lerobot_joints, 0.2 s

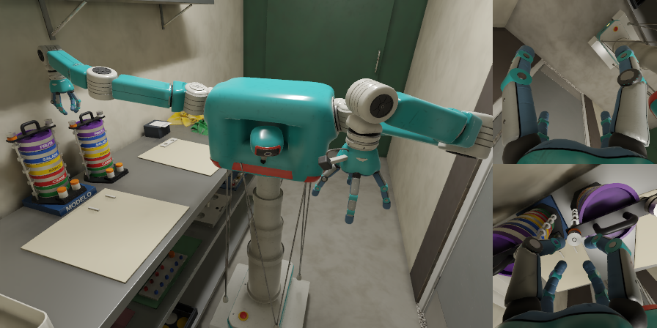R joints 84 76 95 49 -92 -106 141, 122 -820 339, 1 2 -100, -34 94 1, 39, tips 0 -26 123, 26 0 123, 0 26 123, -26 0 123. L joints 80 69 -48 110 -75 108 -28, 408 278 340, 0 0 -100, 0 -100 0, 126, tips 0 73 123, 73 0 123, 0 -73 123, -73 0 123. Torso joints 477. Base. Camera 959 226 696, -83 -28 -47, -32 95 0
{"right_j1.pos": 84.3, "right_j2.pos": 75.9, "right_j3.pos": 94.8, "right_j4.pos": 49.4, "right_j5.pos": -92.2, "right_j6.pos": -105.9, "right_j7.pos": 141.4, "right_grip.pos": 31, "right_thumb_x.pos": 0.0, "right_thumb_y.pos": -26.4, "right_thumb_z.pos": 122.6, "right_index_x.pos": 26.3, "right_index_y.pos": 0.0, "right_index_z.pos": 123.0, "right_middle_x.pos": 0.0, "right_middle_y.pos": 26.2, "right_middle_z.pos": 122.8, "right_ring_x.pos": -26.4, "right_ring_y.pos": 0.0, "right_ring_z.pos": 122.9, "left_j1.pos": 79.6, "left_j2.pos": 68.9, "left_j3.pos": -48.4, "left_j4.pos": 110.3, "left_j5.pos": -75.4, "left_j6.pos": 108.2, "left_j7.pos": -28.1, "left_grip.pos": 100, "left_thumb_x.pos": 0.0, "left_thumb_y.pos": 72.7, "left_thumb_z.pos": 123.1, "left_index_x.pos": 72.8, "left_index_y.pos": 0.0, "left_index_z.pos": 123.1, "left_middle_x.pos": 0.0, "left_middle_y.pos": -72.8, "left_middle_z.pos": 123.1, "left_ring_x.pos": -72.8, "left_ring_y.pos": 0.0, "left_ring_z.pos": 123.1, "t1.pos": 477.4, "forward.pos": 0.0, "left.pos": 0.0, "turn_left.pos": 0.0}

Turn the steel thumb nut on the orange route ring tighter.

{"right_j1.pos": 84.1, "right_j2.pos": 75.9, "right_j3.pos": 95.0, "right_j4.pos": 49.5, "right_j5.pos": -92.2, "right_j6.pos": -105.8, "right_j7.pos": 141.4, "right_grip.pos": 31, "right_thumb_x.pos": 0.0, "right_thumb_y.pos": -26.5, "right_thumb_z.pos": 122.6, "right_index_x.pos": 26.1, "right_index_y.pos": 0.0, "right_index_z.pos": 122.9, "right_middle_x.pos": 0.0, "right_middle_y.pos": 26.3, "right_middle_z.pos": 122.7, "right_ring_x.pos": -25.8, "right_ring_y.pos": 0.0, "right_ring_z.pos": 123.0, "left_j1.pos": 79.6, "left_j2.pos": 68.9, "left_j3.pos": -48.4, "left_j4.pos": 110.3, "left_j5.pos": -75.4, "left_j6.pos": 108.2, "left_j7.pos": -28.1, "left_grip.pos": 100, "left_thumb_x.pos": 0.0, "left_thumb_y.pos": 72.7, "left_thumb_z.pos": 123.1, "left_index_x.pos": 72.8, "left_index_y.pos": 0.0, "left_index_z.pos": 123.1, "left_middle_x.pos": 0.0, "left_middle_y.pos": -72.8, "left_middle_z.pos": 123.1, "left_ring_x.pos": -72.8, "left_ring_y.pos": 0.0, "left_ring_z.pos": 123.1, "t1.pos": 477.4, "forward.pos": 0.1, "left.pos": 0.0, "turn_left.pos": 0.0}
